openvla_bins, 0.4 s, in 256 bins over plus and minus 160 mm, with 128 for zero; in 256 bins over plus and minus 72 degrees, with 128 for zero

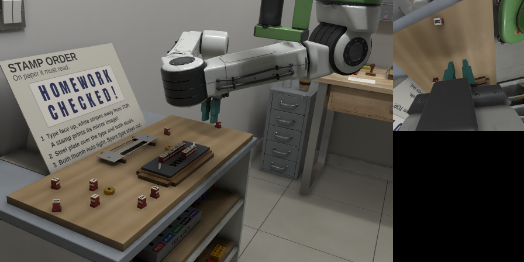R 41 -41 1255, -6 93 35, 80 26 -54, 21. Base. Camera 487, 7 -93 -35

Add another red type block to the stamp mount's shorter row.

148 114 186 127 133 130 57 128 128 128
